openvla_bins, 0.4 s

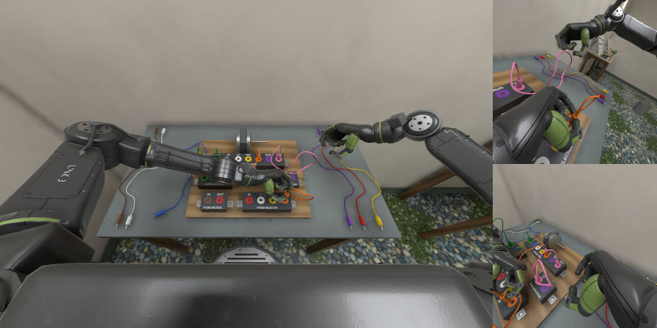R 259 -43 548, -54 66 53, -42 -75 51, 12, tips 17 28 107, 17 66 108, 7 43 74, -10 40 66, -21 39 59. L 134 105 533, 62 77 13, -67 61 -42, 2, tips 17 -34 107, 18 -57 109, 7 -45 62, -10 -44 55, -23 -42 51. Base. Head 0 56. Camera 583, 0 -56 -83

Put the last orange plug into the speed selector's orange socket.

128 128 128 128 128 128 30 128 128 128 128 128 128 128 128 128 128 128 128 128 128 128 128 131 134 128 128 128 0 128 128 128 128 128 128 128 128 128 128 128 128 128 128 128 128 128 128 128 128
